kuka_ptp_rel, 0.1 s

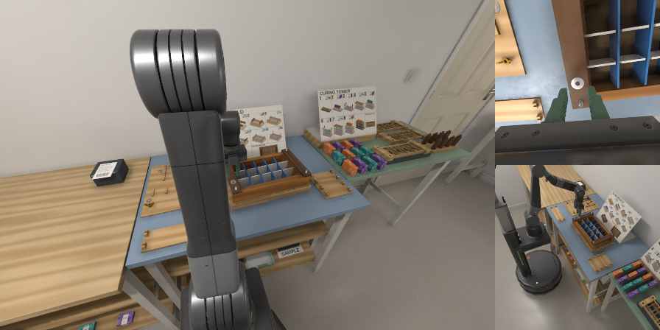R joints 6 23 94 0 63 -6, 468 -110 1002, 0 0 -100, 0 -100 0, 30. Torso joints 437. Base. Camera -86 -23 1490, 76 -20 -62, -26 -97 0

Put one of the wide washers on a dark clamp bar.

PTP_REL {A1 0.00, A2 0.81, A3 0.79, A4 0.00, A5 -1.60, A6 0.00}
